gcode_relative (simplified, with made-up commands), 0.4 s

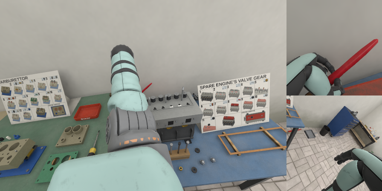R 455 -326 1074, 0 0 -100, 98 21 0, 81, tips 13 -10 103, 18 89 104, 3 90 105. L 118 740 843, 69 -11 -72, -8 -99 7, 4, tips 16 -27 90, 16 -49 90, 5 -38 52. Base. Head 80 39. Camera 81 85 1364, 5 77 -64, 97 -18 -14

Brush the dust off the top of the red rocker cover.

T1 G91 G1 X0.2 Y0.4 Z-0.1
T2 G91 G1 X12.0 Y-3.0 Z-40.5 A0.4 B-0.8 C-0.6 S0.0
